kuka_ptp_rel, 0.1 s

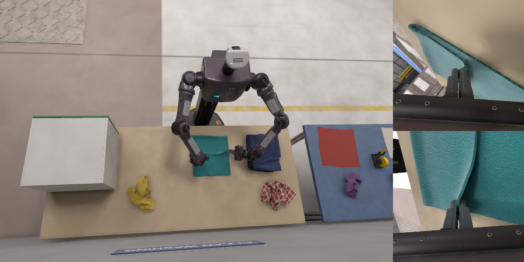R joints 75 14 -130 59 -64 38 48, 388 -148 855, -57 10 -82, 82 0 -57, 3. L joints 67 36 -120 70 -31 47 -126, 398 113 860, -36 -70 -61, 87 -1 -50, 2. Torso joints 881. Base. Camera 862 -354 2686, -33 11 -94, 5 99 10

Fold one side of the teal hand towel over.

R: GRIP(0.5)
L: GRIP(0.3)
